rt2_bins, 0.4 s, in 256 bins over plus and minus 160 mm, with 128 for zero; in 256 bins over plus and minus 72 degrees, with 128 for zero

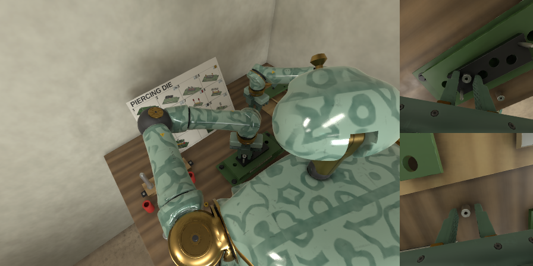R 583 -179 19, 0 0 -100, -97 -26 0, 30. L 365 -16 50, 0 0 -100, -50 -86 0, 26. Base. Camera -12 215 779, 60 -12 -79, -33 -94 -12

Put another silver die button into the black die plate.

0 129 128 128 128 128 128 255 132 142 154 128 128 120 196 128 128 128
